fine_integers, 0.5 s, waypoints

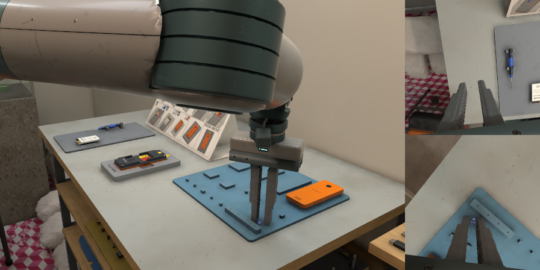R 408 -610 18, 0 0 -100, -11 99 0, 15. L 733 172 158, 0 -1 -100, -41 -91 1, 23. Base. Camera -183 -811 402, 82 47 -33, 50 -87 0
40801,-60953,1795,1681,-31342,-18,1450,73275,17188,15785,30642,-6638,5,2257,0,0,0

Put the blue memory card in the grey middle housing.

41075,-61974,1654,9447,-29961,12,1556,73300,17130,15785,30646,-6639,-2,2257,5,-8,-3
